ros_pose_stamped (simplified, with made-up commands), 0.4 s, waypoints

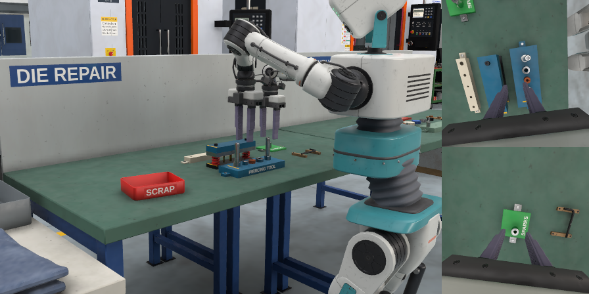R 610 -234 62, 0 0 -100, -99 12 0, 55. L 500 64 110, 1 0 -100, -99 12 -1, 42. Base. Camera -593 1431 448, 65 -73 -21, -75 -66 1
right_pose: {position: {x: 0.6095, y: -0.2336, z: 0.0619}, orientation: {x: 0.663, y: -0.748, z: -0.002, w: 0.001}}
right_gripper: {position: 0.0555}
left_pose: {position: {x: 0.4997, y: 0.0644, z: 0.1096}, orientation: {x: -0.664, y: 0.747, z: -0.005, w: 0.002}}
left_gripper: {position: 0.0419}
base: {forward: 0.0000, left: 0.0000, turn_left: 0.000}

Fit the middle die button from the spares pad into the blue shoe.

right_pose: {position: {x: 0.6098, y: -0.2337, z: 0.0627}, orientation: {x: 0.663, y: -0.748, z: -0.002, w: 0.001}}
left_pose: {position: {x: 0.4599, y: 0.0705, z: 0.0692}, orientation: {x: -0.665, y: 0.747, z: -0.001, w: -0.002}}
